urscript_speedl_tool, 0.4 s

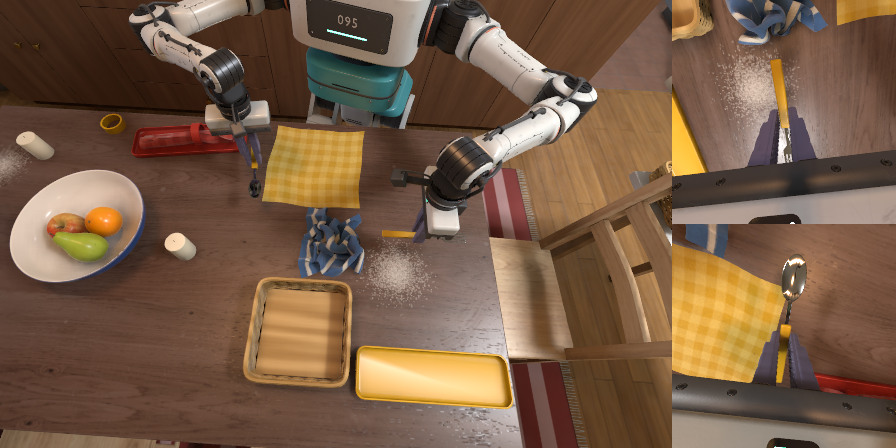R -201 655 493, 0 100 0, -99 0 -13, 14. L 195 633 277, 0 100 0, 6 0 100, 15. Base. Camera 754, 2 90 43, 100 -2 0

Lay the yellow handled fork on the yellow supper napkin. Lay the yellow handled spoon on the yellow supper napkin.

speedl(in_tool([0.008, -0.054, 0.014, 0.00, -0.01, -0.65]), a=5) # right
rq_move(238) # right
speedl(in_tool([0.022, 0.076, 0.005, 0.00, 0.00, 0.00]), a=5) # left
rq_move(236) # left
set_base([0.000, 0.000, 0.000])
